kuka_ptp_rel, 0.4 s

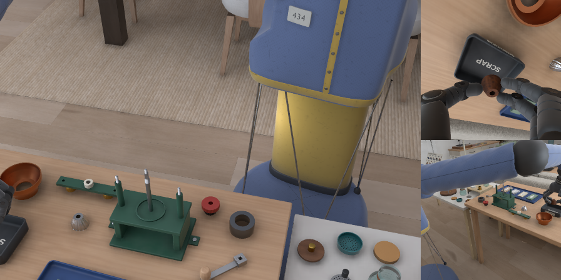R joints 112 53 -123 79 -59 23 -5, 918 -506 73, 22 25 -94, -57 82 8, 29, tips 0 -26 159, 15 27 161, -15 22 159. Torso joints 526. Camera 1332 227 925, -68 -31 -67, -41 91 0

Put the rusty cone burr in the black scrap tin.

PTP_REL {A1 -2.22, A2 0.13, A3 -0.65, A4 0.56, A5 2.91, A6 -1.42, A7 1.31}
GRIP(13.6)
